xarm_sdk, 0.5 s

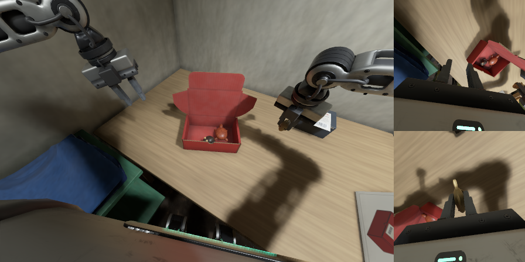R 454 -229 143, 18 -14 -97, -63 -78 0, 21. L 401 257 222, 8 -21 -97, 42 -88 23, 35. Base. Head 10 52. Camera 114 13 476, 61 11 -79, 18 -98 0
right.set_servo_cartesian([454.1, -228.7, 143.2, -179.9, -13.1, -39.0])
right.set_gripper_position(159)
left.set_servo_cartesian([401.0, 256.8, 222.0, 167.0, 0.9, 25.5])
left.set_gripper_position(270)
base.move(0.0, 0.0, 0.0)
head.move(10.3, 51.9)

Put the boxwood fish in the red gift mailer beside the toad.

right.set_servo_cartesian([403.5, -121.4, 143.9, -180.1, -12.7, -21.2])
right.set_gripper_position(0)
left.set_servo_cartesian([401.1, 256.9, 221.9, 167.0, 0.9, 25.5])
base.move(0.0, -0.1, 0.0)
